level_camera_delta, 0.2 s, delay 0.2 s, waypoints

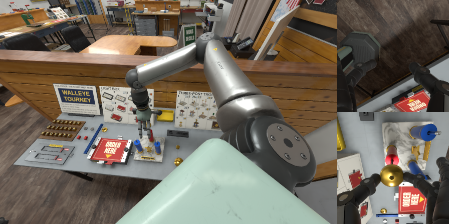R -124 553 386, 1 100 -1, -4 -1 -100, 36, tips 0 -29 144, 23 78 145, 0 24 146, -23 78 145. L -557 557 -63, 0 100 0, -66 0 75, 56, tips 0 37 145, 23 -95 136, 0 -36 147, -23 -95 136. Base. Camera 780, 0 75 66, 100 0 0

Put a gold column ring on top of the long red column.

R483502502500500501486t500510498i500500500m500486496r500500500 L501500500500500500501t500500500i500496496m500501500r500496496 B501500500
